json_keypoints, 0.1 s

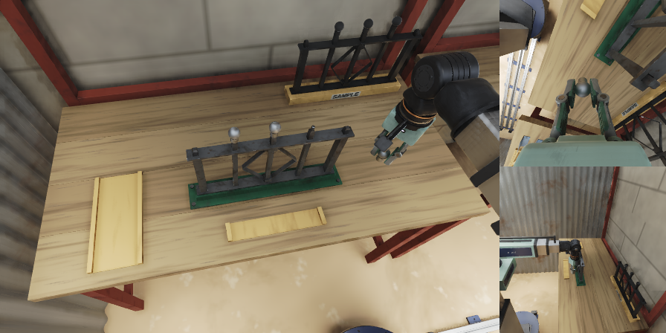R 70 -554 214, 0 0 -100, 56 -83 0, 25. Base. Camera 461 -245 761, -12 -51 -85, -98 19 3
{"arm": {"points": [69.6, -553.8, 333.6, 57.1, -535.8, 213.5, 82.0, -572.9, 213.7]}, "base": [0.0, 0.0, 0.000]}

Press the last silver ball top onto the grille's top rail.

{"arm": {"points": [112.3, -576.1, 374.0, 108.1, -567.2, 254.0, 116.2, -585.8, 254.1]}}
